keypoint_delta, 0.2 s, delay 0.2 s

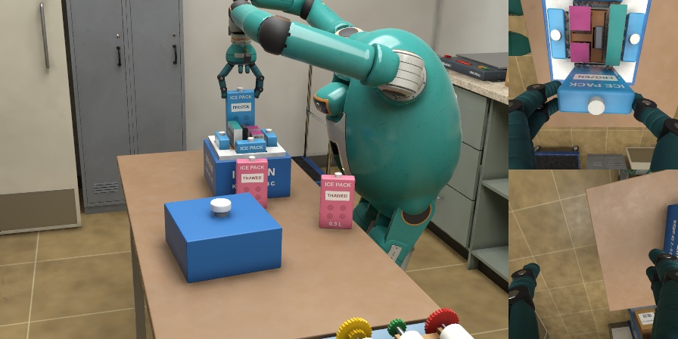R -38 408 2155, 0 100 0, 12 0 -99, 126, tips 0 -75 146, 12 74 147, -12 74 147. L -34 432 1841, 0 100 0, -98 0 -22, 78, tips 0 51 145, 12 -45 147, -12 -45 147. Base. Camera 1504, 0 34 94, 100 -1 0

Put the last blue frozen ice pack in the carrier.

R500500500 L501507499513500504484501498t500468495i500528496m500525496 B500500500
